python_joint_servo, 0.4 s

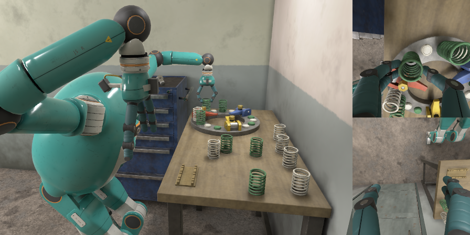R joints 109 120 -44 113 124 -115 -58, 328 -418 1069, 0 0 -100, 0 100 0, 126, tips 0 -75 146, 12 74 147, -12 74 147. L joints 92 117 -67 93 -71 87 7, 414 564 910, -1 0 -100, 99 11 -1, 41, tips 0 30 145, 12 -29 146, -12 -28 147. Torso joints 353. Base. Camera 503 -920 1287, -17 93 -31, 98 17 -2
right.servo_j([1.899, 2.096, -0.770, 1.976, 2.164, -2.008, -1.008])
right.gripper.move(0.126)
right.move_thumb(0.000, -0.075, 0.146)
right.move_index(0.012, 0.074, 0.147)
right.move_middle(-0.012, 0.074, 0.147)
left.servo_j([1.602, 2.045, -1.163, 1.618, -1.234, 1.524, 0.130])
left.gripper.move(0.041)
left.move_thumb(0.000, 0.030, 0.145)
left.move_index(0.012, -0.029, 0.146)
left.move_middle(-0.012, -0.028, 0.147)
torso.move(0.353)
base.move(0.000, 0.000, 0.000)

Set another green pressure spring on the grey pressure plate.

right.servo_j([1.898, 2.097, -0.771, 1.976, 2.164, -2.007, -1.009])
left.servo_j([1.584, 2.045, -1.183, 1.625, -1.221, 1.488, 0.124])
left.gripper.move(0.026)
left.move_thumb(0.000, 0.013, 0.140)
left.move_index(0.012, -0.015, 0.143)
left.move_middle(-0.012, -0.015, 0.144)
